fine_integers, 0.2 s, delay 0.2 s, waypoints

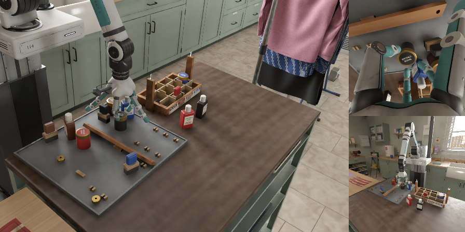R 509 53 963, 0 0 -100, -42 91 0, 55, tips 0 -36 147, 111 -36 131, 21 29 146, -21 29 146, -108 -35 133. Base. Camera 1215 -725 1683, -43 70 -57, 82 57 9
50877,5300,96318,6697,-30677,34,5548,0,-3562,14653,11141,-3612,13056,2106,2890,14650,-2103,2902,14613,-10824,-3510,13338,0,0,0

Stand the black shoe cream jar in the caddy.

50888,5340,94969,6702,-30683,30,4576,0,-2954,14653,11301,-3698,12843,1806,2490,14649,-1903,2602,14613,-11324,-3710,12938,-9,-6,0
